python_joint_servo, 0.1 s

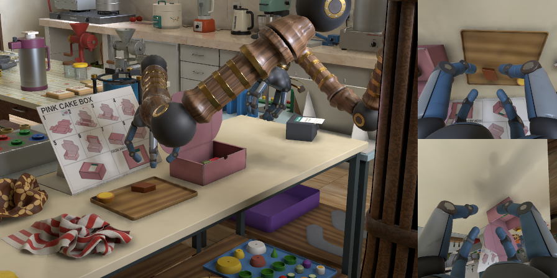R joints 41 20 -29 109 42 -116 -84, 635 -271 166, 15 44 -88, -9 90 44, 65, tips 0 -42 179, 42 0 179, 0 43 179, -42 0 179. L joints 57 52 -86 105 52 -100 -4, 647 265 124, 4 -1 -100, -70 71 -3, 75, tips 0 47 178, 47 0 178, 0 -47 178, -47 0 179. Torso joints 443. Base. Camera -674 1506 734, 63 -72 -29, -75 -66 0
right.servo_j([0.713, 0.342, -0.505, 1.895, 0.735, -2.018, -1.469])
right.gripper.move(0.065)
right.move_thumb(0.000, -0.042, 0.179)
right.move_index(0.042, 0.000, 0.179)
right.move_middle(0.000, 0.043, 0.179)
right.move_ring(-0.042, 0.000, 0.179)
left.servo_j([1.001, 0.902, -1.502, 1.830, 0.903, -1.746, -0.067])
left.gripper.move(0.075)
left.move_thumb(0.000, 0.047, 0.178)
left.move_index(0.047, 0.000, 0.178)
left.move_middle(0.000, -0.047, 0.178)
left.move_ring(-0.047, 0.000, 0.179)
torso.move(0.443)
base.move(0.000, 0.000, 0.000)

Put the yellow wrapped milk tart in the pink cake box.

right.servo_j([0.713, 0.343, -0.505, 1.896, 0.735, -2.019, -1.468])
right.gripper.move(0.066)
right.move_thumb(0.000, -0.043, 0.179)
right.move_middle(0.000, 0.043, 0.178)
left.servo_j([1.024, 0.948, -1.476, 1.723, 0.944, -1.714, -0.199])
left.move_middle(0.000, -0.048, 0.178)
left.move_ring(-0.048, 0.000, 0.178)
base.move(0.000, 0.000, 0.001)
